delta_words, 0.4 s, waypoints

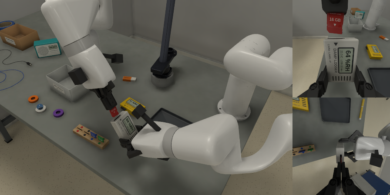R -110 448 495, 39 87 -29, 70 -48 -52, 1. L -46 559 457, -70 49 52, 59 0 80, 54. Camera 679, -1 66 75, 100 1 0

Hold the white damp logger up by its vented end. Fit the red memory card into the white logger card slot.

R left 2 near 1 tipaway 3 ccw 2 tipright 2 close 1 L right 0 close 9
